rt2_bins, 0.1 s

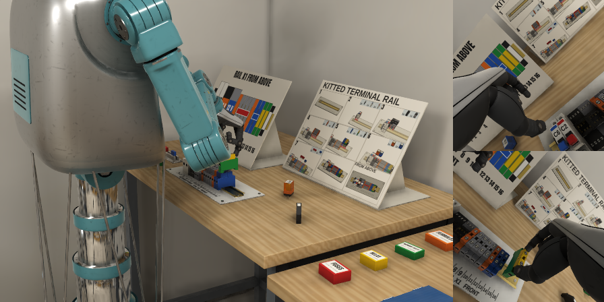R 369 -11 933, 0 0 -100, 100 1 0, 19, tips 15 23 124, 16 70 125, 7 44 64. L 419 186 947, 0 0 -100, -100 4 0, 35, tips 15 -12 124, 15 -81 125, 6 -44 74. Base. Camera -446 -1428 1402, 48 84 -27, 87 -50 0

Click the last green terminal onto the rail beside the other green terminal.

0 128 128 121 127 129 126 245 128 128 128 128 128 128 128 128 128 128 128 128 128 128 128 161 128 128 128 128 128 128 128 128 128 128 128 128
